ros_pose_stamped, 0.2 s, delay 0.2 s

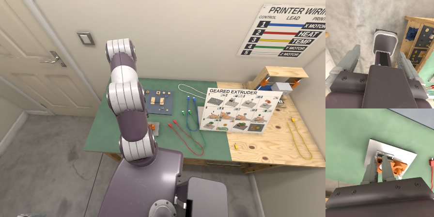R 156 -415 924, 0 0 -100, -82 -57 0, 15. L 388 145 1072, 0 0 -100, 0 -100 0, 94. Base. Head -79 58. Camera -46 -69 1702, 10 -52 -85, -98 -18 0
right_pose: {position: {x: 0.1561, y: -0.4153, z: 0.9243}, orientation: {x: -0.887, y: 0.462, z: -0.002, w: 0.000}}
right_gripper: {position: 0.0155}
left_pose: {position: {x: 0.3875, y: 0.1449, z: 1.0720}, orientation: {x: -1.000, y: 0.000, z: 0.001, w: 0.000}}
left_gripper: {position: 0.0940}
base: {forward: 0.0000, left: 0.0000, turn_left: 0.000}
head: {pan: -1.386, tilt: 1.015}

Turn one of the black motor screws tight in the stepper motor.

right_pose: {position: {x: 0.1563, y: -0.4154, z: 0.9406}, orientation: {x: -0.905, y: 0.426, z: -0.002, w: 0.002}}
right_gripper: {position: 0.0125}
left_pose: {position: {x: 0.3876, y: 0.1446, z: 1.0721}, orientation: {x: -1.000, y: 0.000, z: 0.001, w: 0.000}}
base: {forward: 0.0000, left: -0.0002, turn_left: 0.000}
